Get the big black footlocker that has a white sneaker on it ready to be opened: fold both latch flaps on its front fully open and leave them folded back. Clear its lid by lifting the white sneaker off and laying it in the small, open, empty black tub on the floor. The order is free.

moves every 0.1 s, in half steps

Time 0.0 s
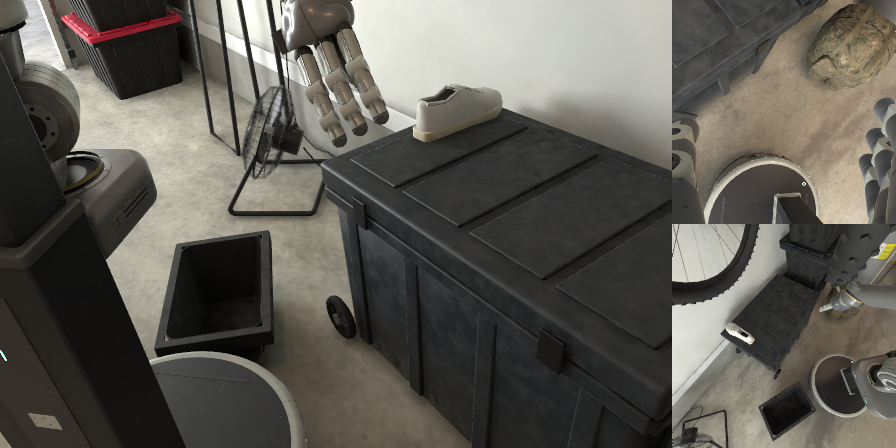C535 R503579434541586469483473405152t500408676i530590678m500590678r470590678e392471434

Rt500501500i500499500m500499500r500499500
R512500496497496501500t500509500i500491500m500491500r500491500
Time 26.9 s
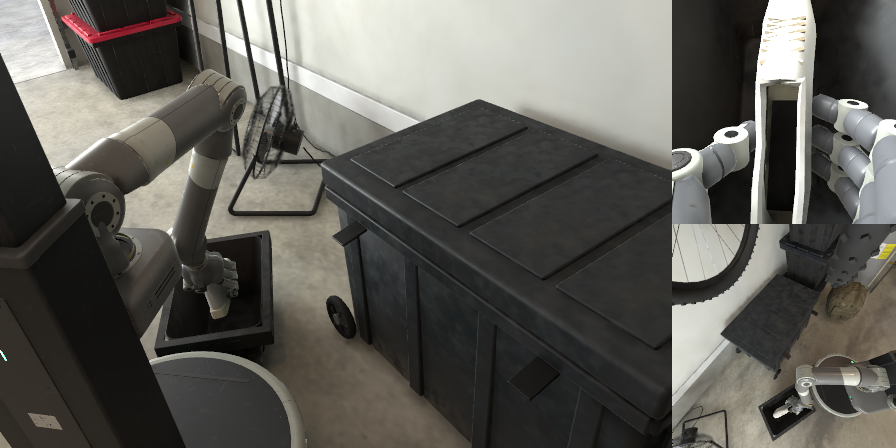C535 R387757556498589545599496511042t500468675i530532678m500533678r470536678e429605522

hold
Rt500521494m500487496r500486497
R500504500
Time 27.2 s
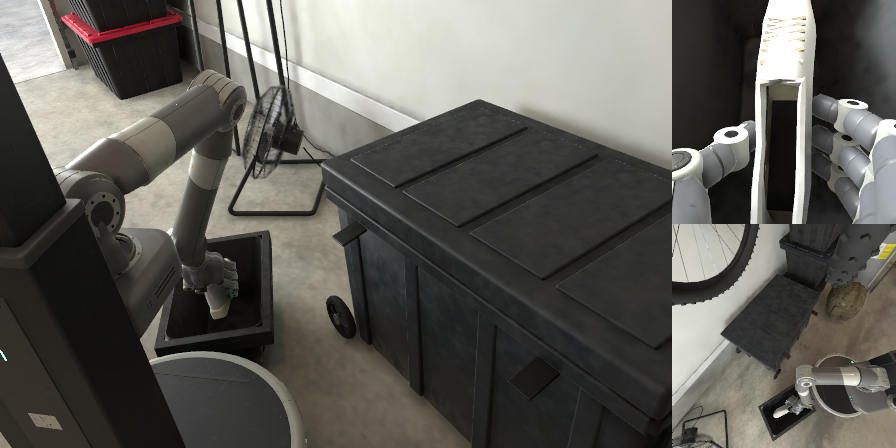C535 R387757556498589545599496511042t500468675i530532678m500533678r470536678e429605522

R500526500
R500550500
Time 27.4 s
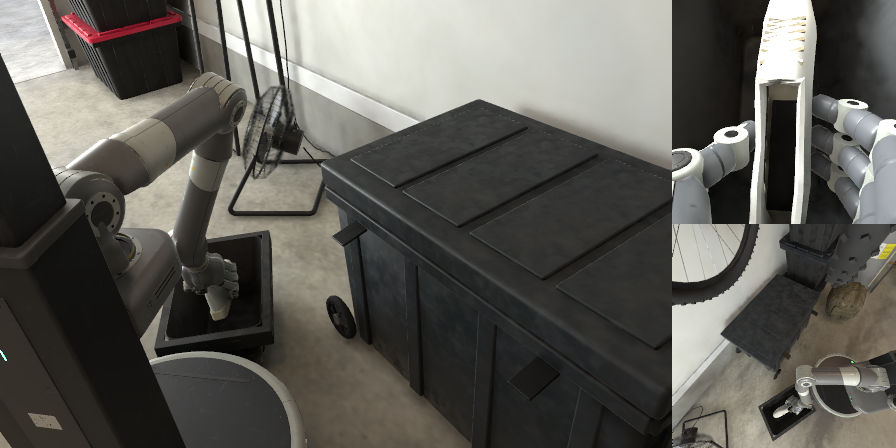C535 R387759557499589545599496511042t500468675i530532678m500533678r470536678e429608522

R499574497
R499586497
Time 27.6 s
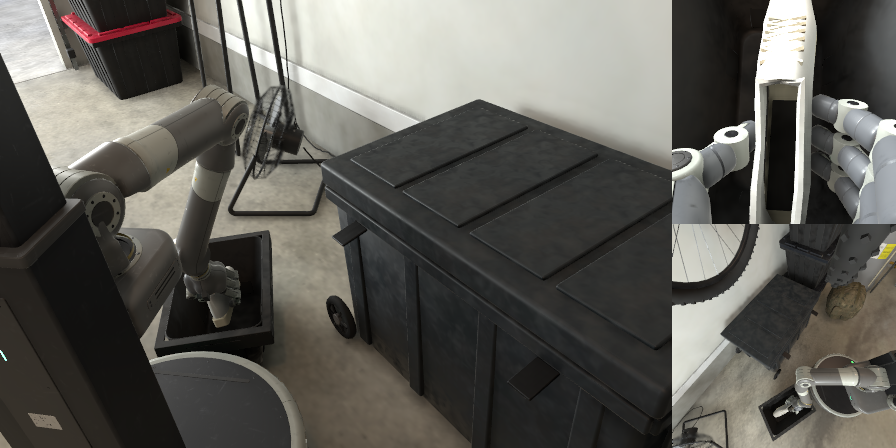C535 R387767557499589545599496511042t500468676i530532678m500533678r470536678e428615522

R499588497
R499578497
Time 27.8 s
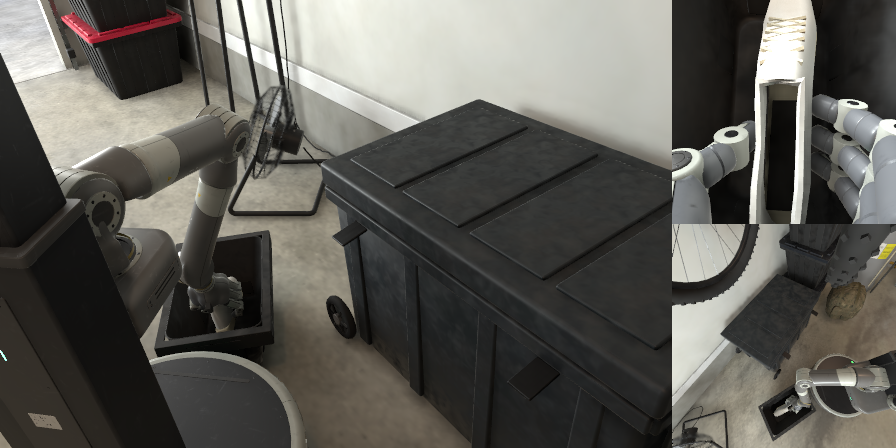C535 R387778556499589545599496511042t500468676i530532678m500533678r470536678e427625521

R501562496
R502548494
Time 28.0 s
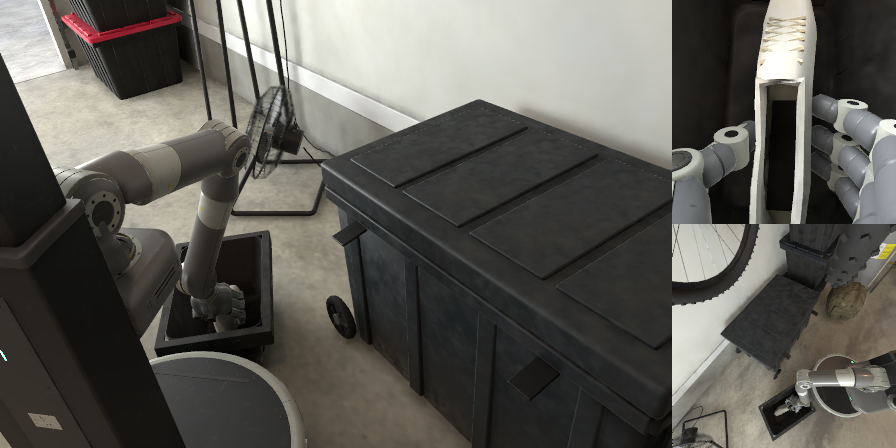C535 R387785556499589545599496511042t500468676i530532678m500533678r470536678e426632520

R502540494
R500538493
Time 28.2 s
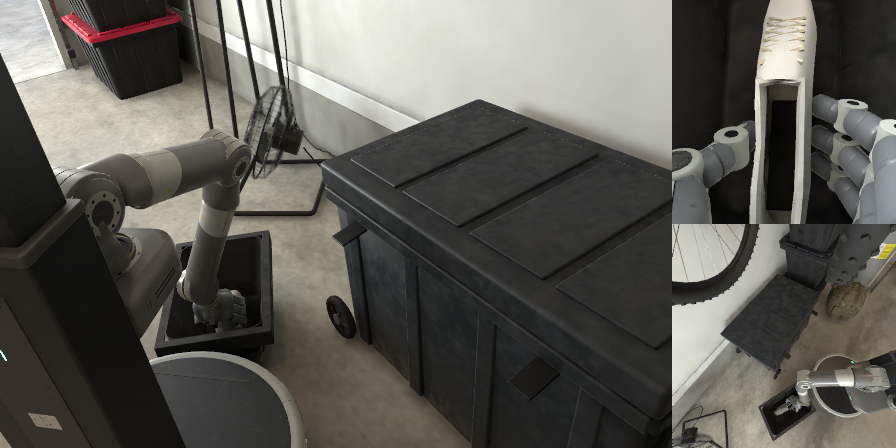C535 R388790555498589545599496511042t500468676i530532678m500533678r470536678e425637519

R500536493
R500536493
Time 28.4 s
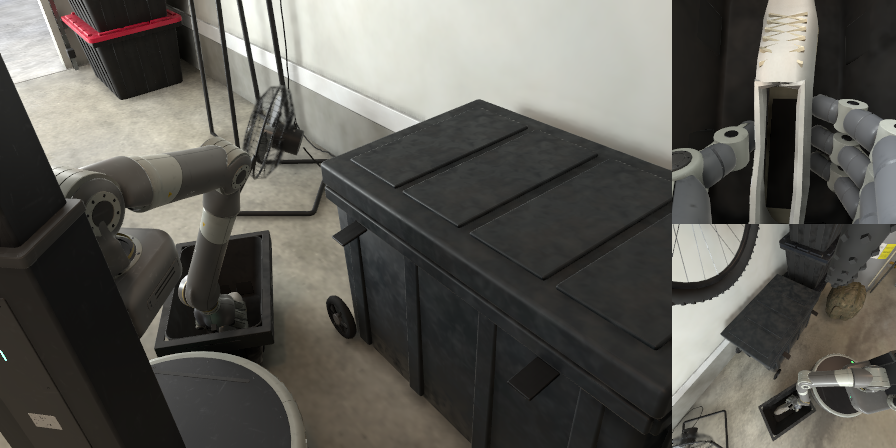C535 R388794555498589546599496511042t500468676i530531677m500533678r470536678e425641517

R501532496
R499526497
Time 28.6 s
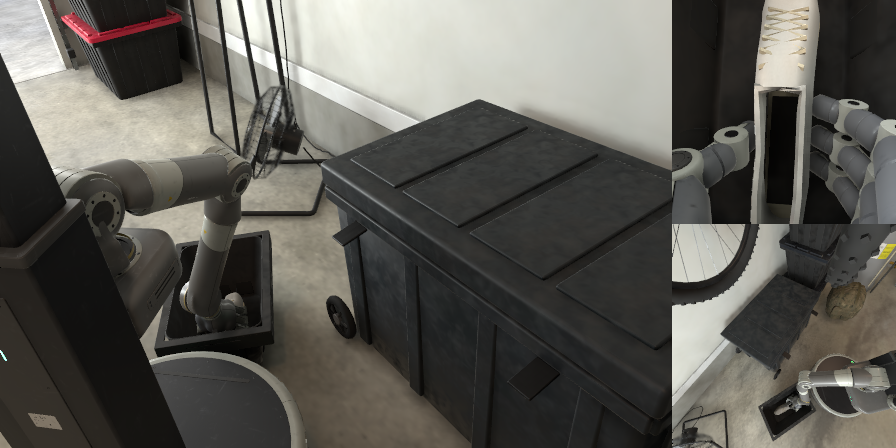C535 R388798554498589546599496511041t500468676i530531677m500533678r470534678e425645516

R500518500
R500512500
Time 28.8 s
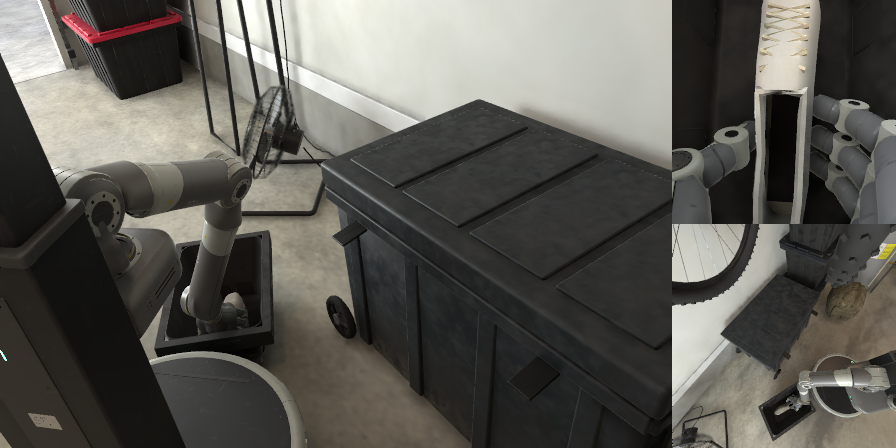C535 R388800554498588547599496510041t500468676i530531676m500533678r470534678e425647515

hold
hold
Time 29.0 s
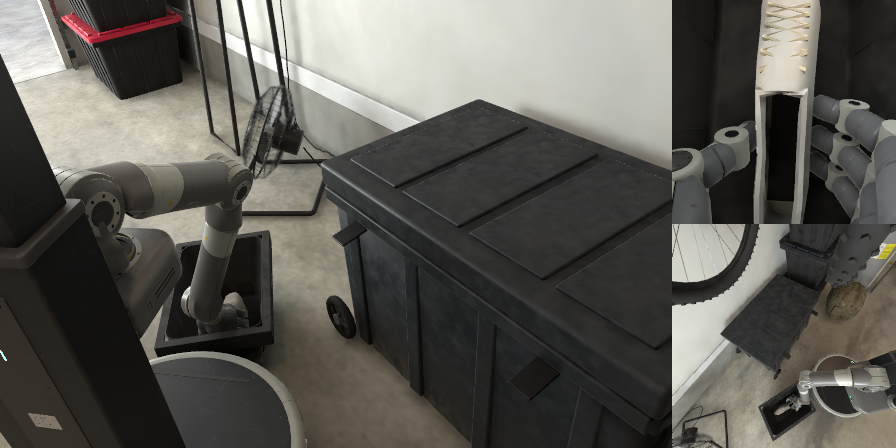C535 R388801554498588547599496510041t500468676i530531676m500533678r470534678e425648514

Rt500518494i500490498r500490497
Rt500508498i500495500m500495499r500496499
Rt500499500i500500501m500501500r500501500
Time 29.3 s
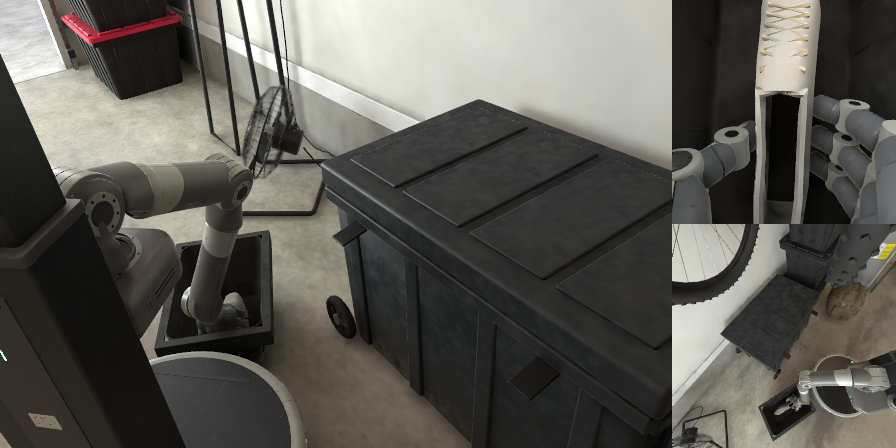C535 R388801554498588547599496510041t500468676i530532676m500533678r470534678e425648514

R500500500t500498500i500501500m500502500r500502500
R499498502496498499500t500498500i500502500m500503500r500503500
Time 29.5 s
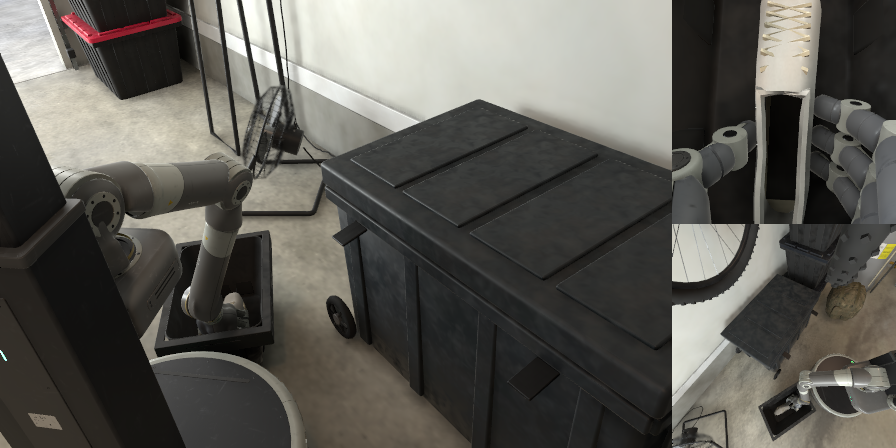C535 R388801554498588547599496510045t500466676i530534677m500535678r470535678e425648515

R499496502t500497500i500503500m500503500r500504500
Rt500489500i500509500m500509500r500509500
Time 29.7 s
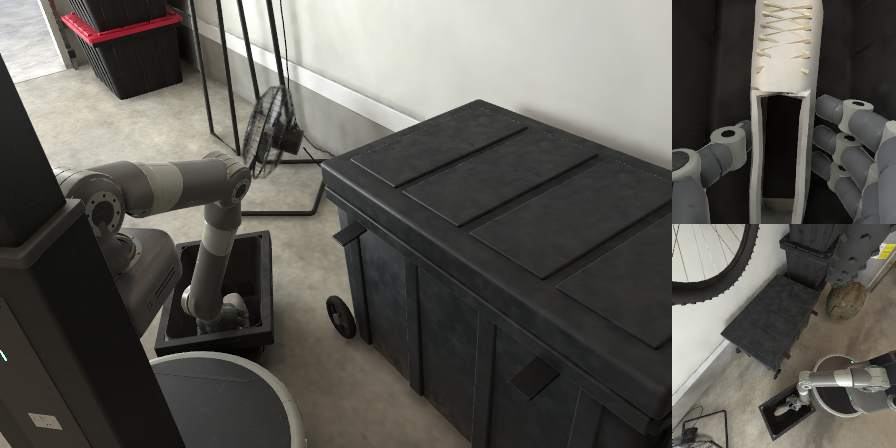C535 R388800554498589546599496511049t500464676i530536677m500537678r470537678e424647515

R500496500t500478499i500520500m500517500r500516500
R500496500t500471499i500530500m500523500r500523500
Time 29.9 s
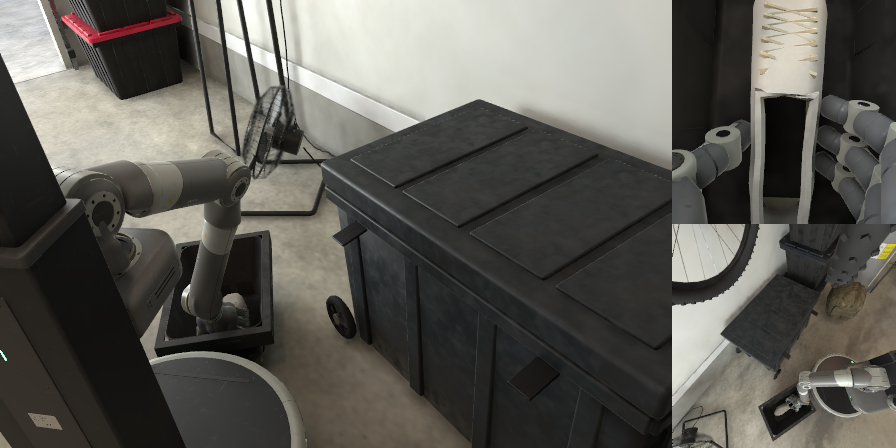C535 R388800554498589546599496511064t500457676i530543677m500544678r470544678e424646516

R500494500t500475500i500524501m500521500r500522500
R500486500t500485500i500511500r500513500
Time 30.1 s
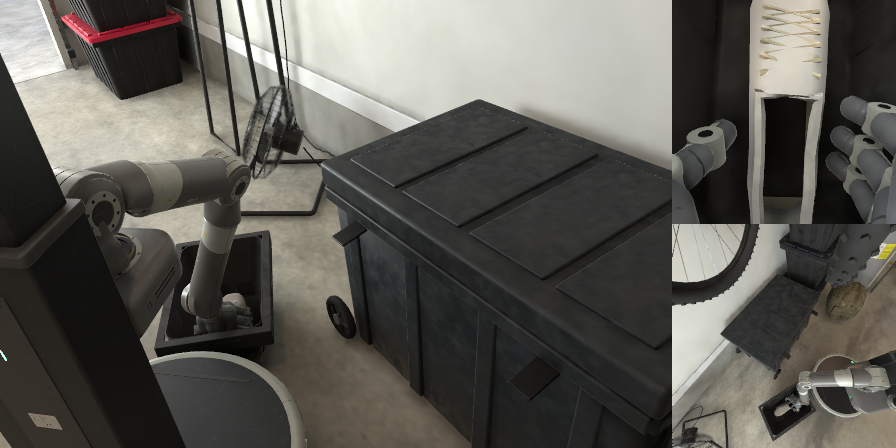C535 R388799554498589546599496511096t500439676i530563678m500558679r470559678e424646516

R501474498t500494500
R501458498i500499500
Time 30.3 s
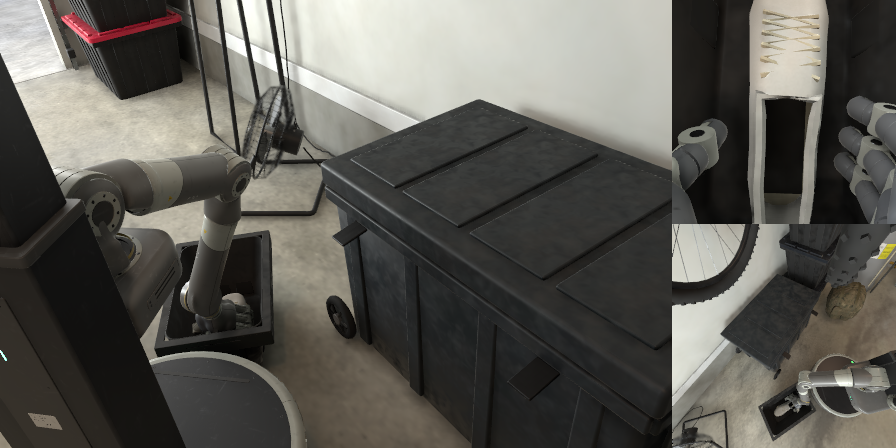C535 R388797554498589546599496511106t500434676i530565678m500564678r470564678e425643517

R500440500
R499422497
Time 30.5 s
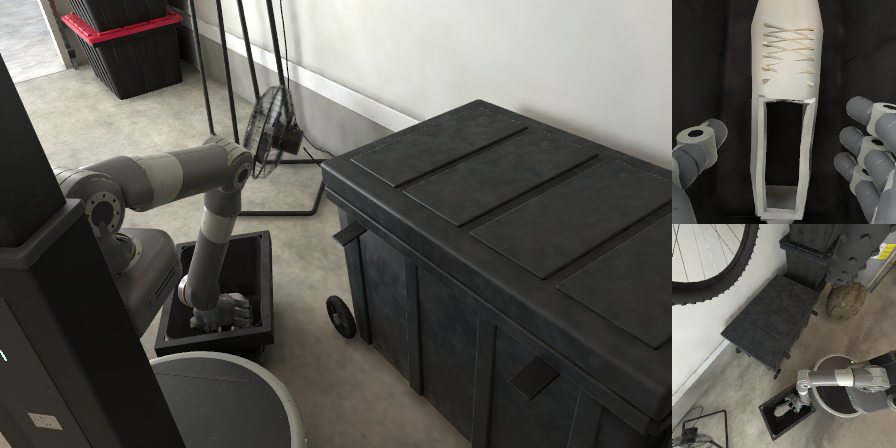C535 R388790554498589546599496511107t500434676i530565678m500564678r470564678e427637518

R501410496
R501404496
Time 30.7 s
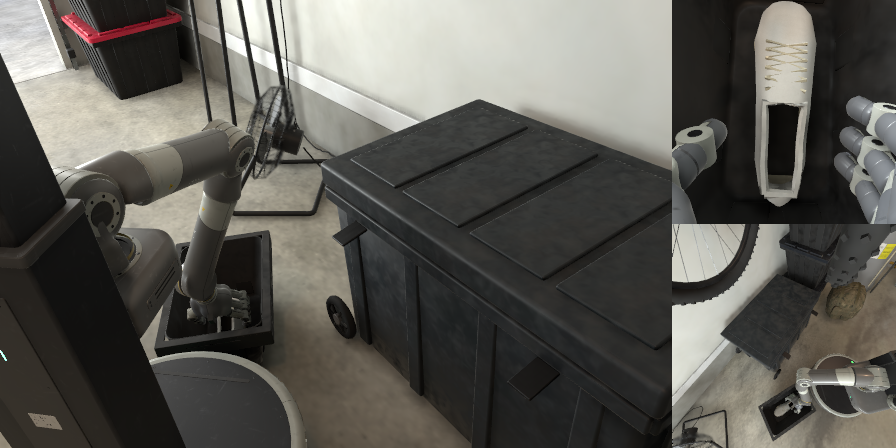C535 R388780553498589546599496511107t500434676i530565678m500564678r470564678e429628520

R501402496
R501402496
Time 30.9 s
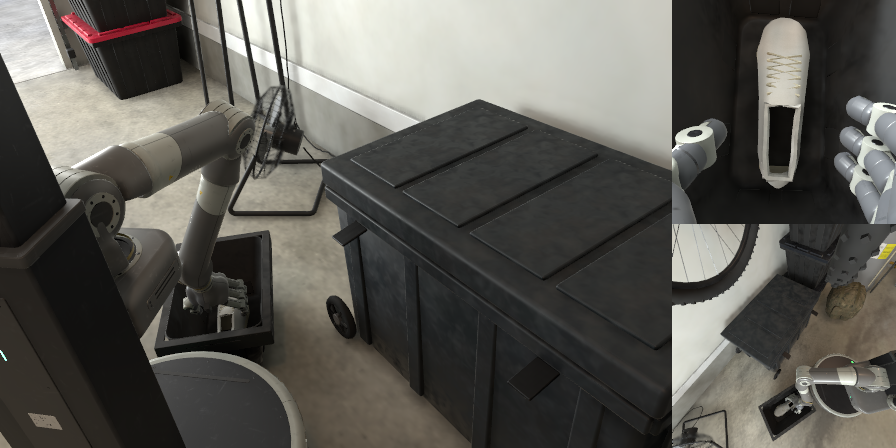C535 R388769553498589546599496511107t500434676i530565678m500564678r470564678e431618520

R501402496
R502402494
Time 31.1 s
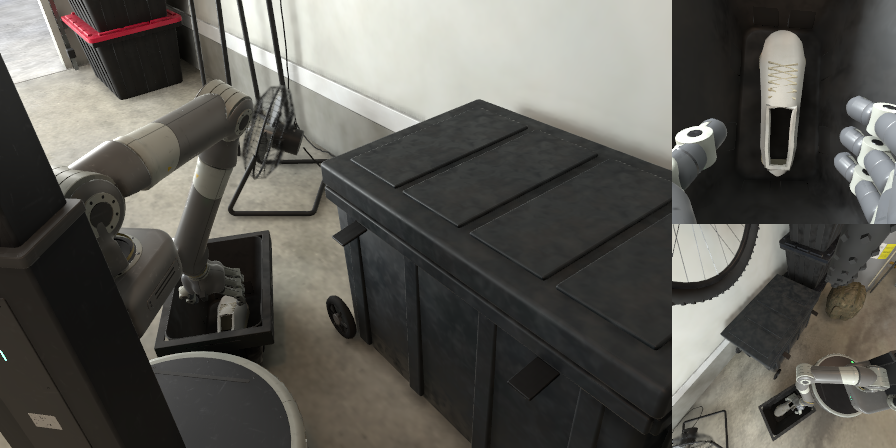C535 R388758552498589546599496511107t500434676i530565678m500564678r470564678e432607520

R502404494
R501402496
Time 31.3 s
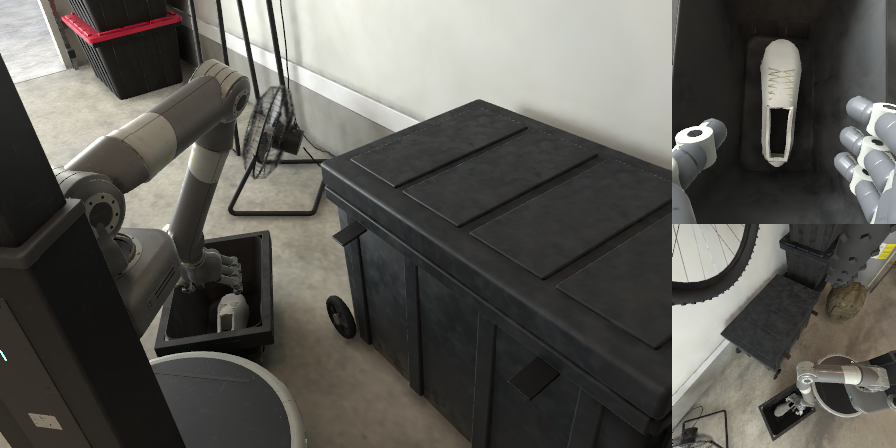C535 R388747551498589546599496511107t500434676i530565678m500564678r470564678e432597519

R498404496
R499420497
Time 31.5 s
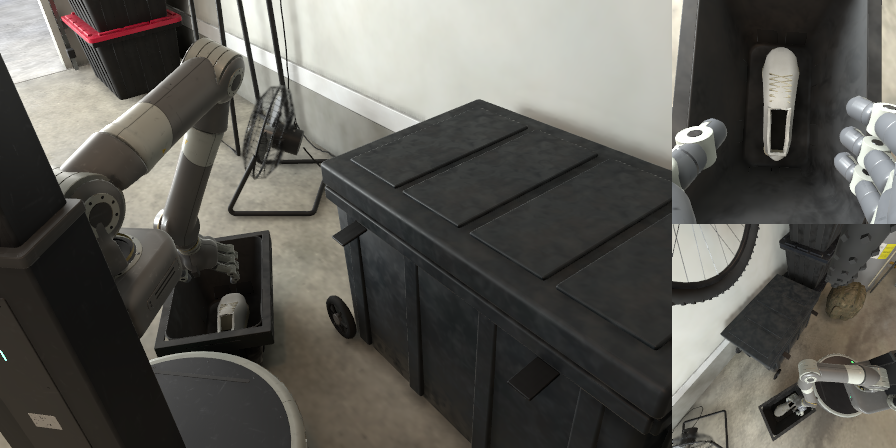C535 R388736551498589546599496511107t500434676i530565678m500564678r470564678e432586518

R499444497
R501470498
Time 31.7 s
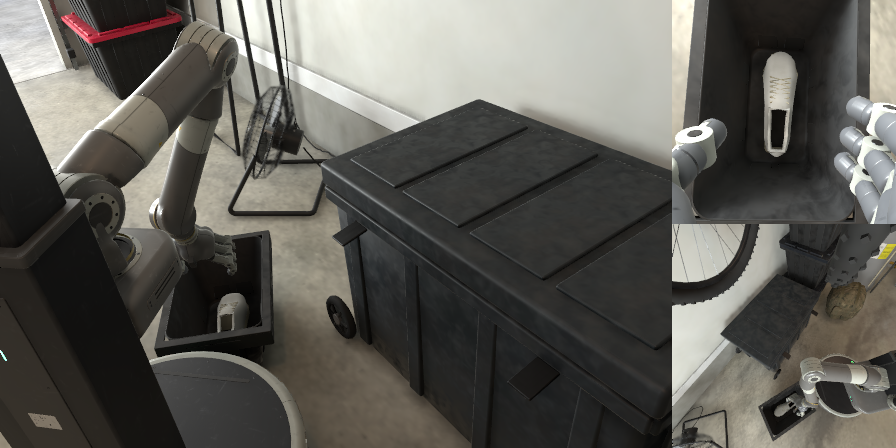C535 R388730550498589546599496511107t500434676i530565678m500564678r470564678e431579516

R500490500
hold
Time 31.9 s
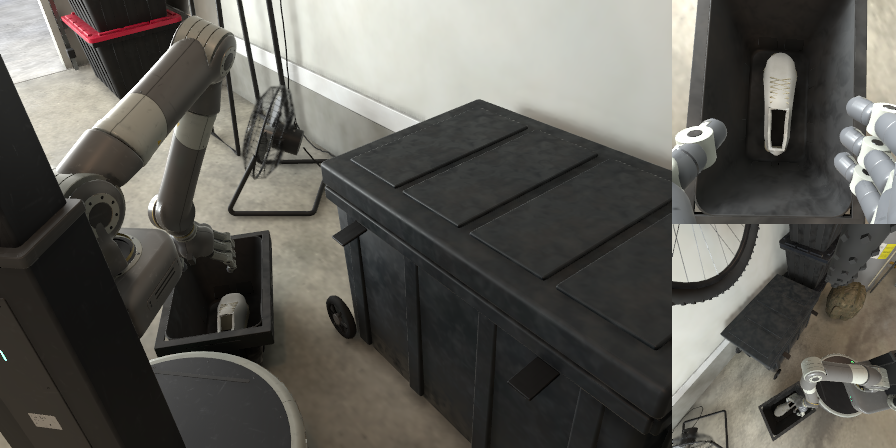C535 R388729550498589545599496511107t500434676i530565678m500564678r470564678e431577515

hold
hold
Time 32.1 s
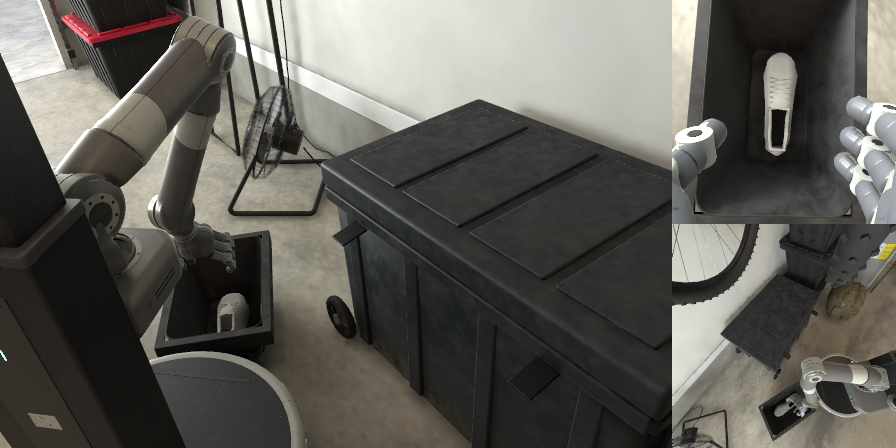C535 R388729550498589545599496511107t500434676i530565678m500564678r470564678e430577516

hold
hold
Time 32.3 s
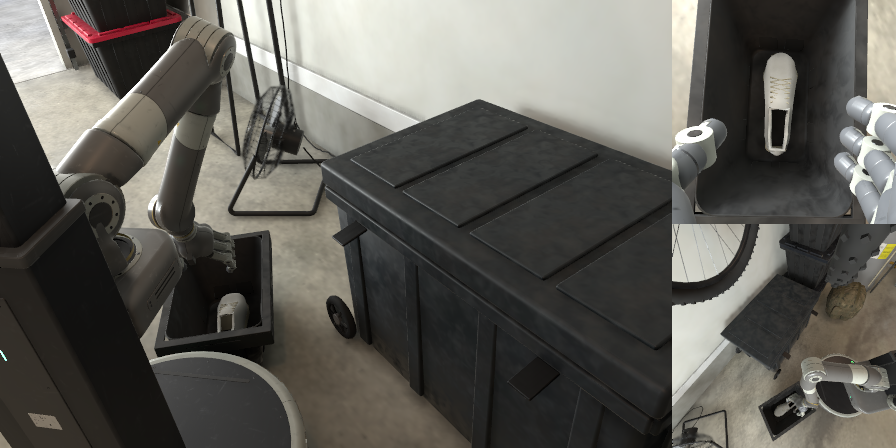C535 R388729550498589545599496511107t500434676i530565678m500564678r470564678e430577516

hold
hold
